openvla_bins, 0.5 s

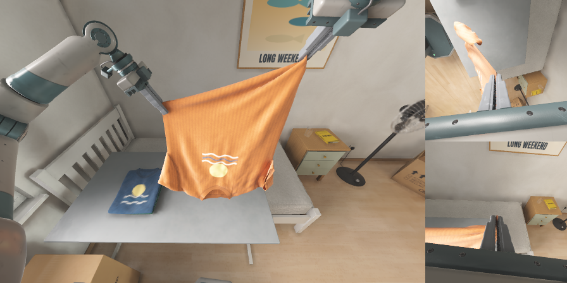R 259 -244 394, 8 2 100, 99 10 -8, 5. L -189 -123 558, 43 60 67, 2 -75 66, 3. Base. Camera 921, 0 -76 -65

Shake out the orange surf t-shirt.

122 220 127 128 128 128 6 122 219 127 127 128 128 0 128 128 128
